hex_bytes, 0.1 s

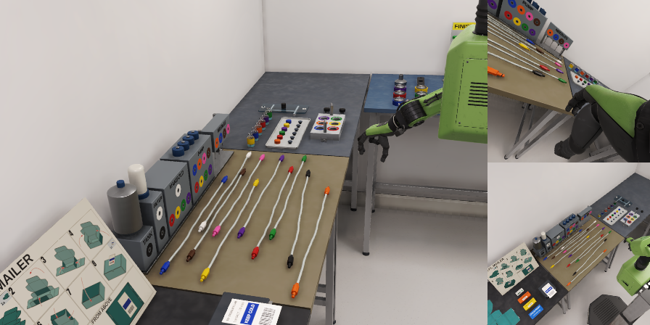R 402 789 1658, -7 99 15, -76 -15 64, 64, tips 15 6 124, 24 84 125, 6 88 125, -10 40 66. Base. Camera 1720, -3 43 90, 100 6 0

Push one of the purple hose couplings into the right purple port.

8B588180F8198119128D78008377FF8007C98028007C9800800800800800800800
